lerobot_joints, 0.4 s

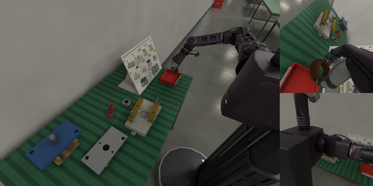R joints 76 89 -97 97 125 -49 -88, 400 -380 946, 19 -6 -98, 31 95 0, 38, tips 12 13 104, 20 64 105, 5 63 105, -9 36 47, -19 35 43. Torso joints 714. Base. Camera 282 505 1493, 29 -66 -69, -90 -44 5
{"j1.pos": 76.5, "j2.pos": 89.1, "j3.pos": -96.6, "j4.pos": 97.1, "j5.pos": 125.2, "j6.pos": -49.3, "j7.pos": -87.6, "grip.pos": 47, "thumb_x.pos": 12.1, "thumb_y.pos": 12.6, "thumb_z.pos": 104.3, "index_x.pos": 19.9, "index_y.pos": 63.7, "index_z.pos": 105.1, "middle_x.pos": 4.6, "middle_y.pos": 62.9, "middle_z.pos": 105.1, "ring_x.pos": -8.9, "ring_y.pos": 35.9, "ring_z.pos": 46.9, "little_x.pos": -18.6, "little_y.pos": 35.4, "little_z.pos": 42.9, "t1.pos": 714.2, "forward.pos": 0.0, "left.pos": 0.0, "turn_left.pos": 0.0}

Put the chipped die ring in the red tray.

{"j1.pos": 70.8, "j2.pos": 91.4, "j3.pos": -97.8, "j4.pos": 103.8, "j5.pos": 96.0, "j6.pos": -26.5, "j7.pos": -37.8, "grip.pos": 29, "thumb_x.pos": 13.2, "thumb_y.pos": 36.3, "thumb_z.pos": 98.5, "index_x.pos": 18.6, "index_y.pos": 52.7, "index_z.pos": 103.1, "middle_x.pos": 5.3, "middle_y.pos": 50.9, "middle_z.pos": 101.2, "ring_x.pos": -9.1, "ring_y.pos": 36.1, "ring_z.pos": 46.5, "little_x.pos": -18.2, "little_y.pos": 35.4, "little_z.pos": 43.1, "t1.pos": 714.3, "forward.pos": 0.0, "left.pos": -0.1, "turn_left.pos": 0.0}
